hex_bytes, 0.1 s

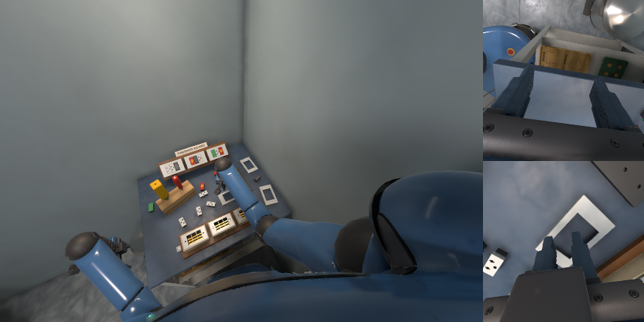R -77 784 445, 1 100 7, 98 0 -18, 23. L -472 757 108, 0 100 0, -44 0 90, 72. Base. Camera 851, 0 78 63, 100 0 0

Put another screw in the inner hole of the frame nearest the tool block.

92884282F83081B6C9C198008008008008008003AF800800800
